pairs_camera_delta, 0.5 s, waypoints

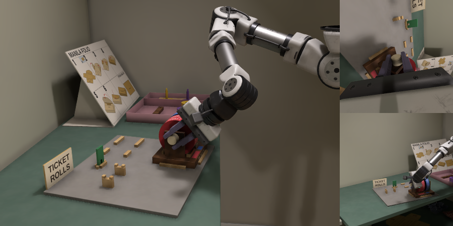R 7 71 917, -70 53 48, -62 -78 -4, 26. Camera 429, -2 -95 -30

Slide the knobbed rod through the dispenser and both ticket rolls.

position x=+1 y=+0 z=+3 rotation rx=-7.0 ry=+6.6 rz=-20.2 grip=-7
